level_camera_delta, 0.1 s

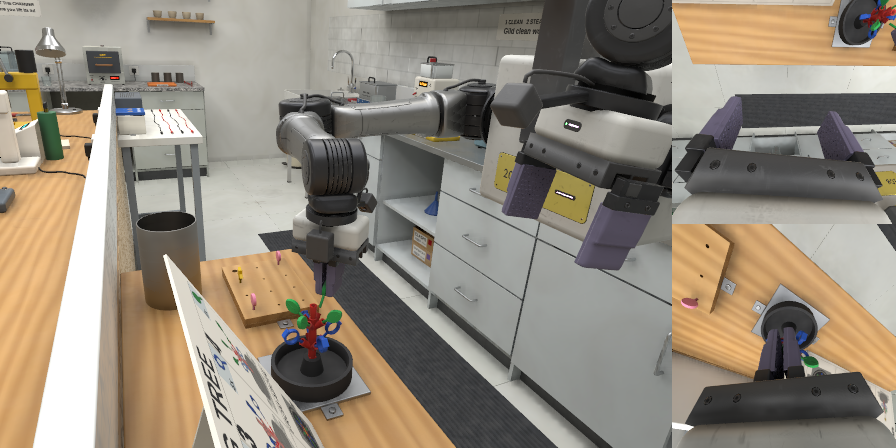R 3 327 594, 0 100 3, 93 1 -37, 5. L 203 147 384, -17 99 0, -24 -4 97, 94. Camera 1306, 1 37 93, 100 -4 0

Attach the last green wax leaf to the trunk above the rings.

R499502498500500500501 L500500500
